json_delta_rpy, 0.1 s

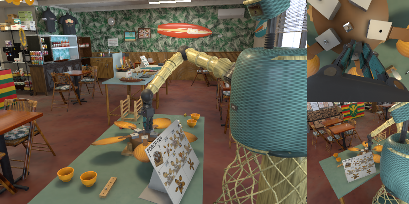R 584 -453 894, 0 0 -100, 39 -92 0, 22. Base. Camera 752 984 1491, -14 -95 -27, -99 15 -2

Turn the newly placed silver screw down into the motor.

{"arm": {"position": {"x": -2.2, "y": 2.3, "z": 0.0}, "rotation": {"roll": 0.0, "pitch": 0.0, "yaw": 11.6}, "grip": 0.19}}
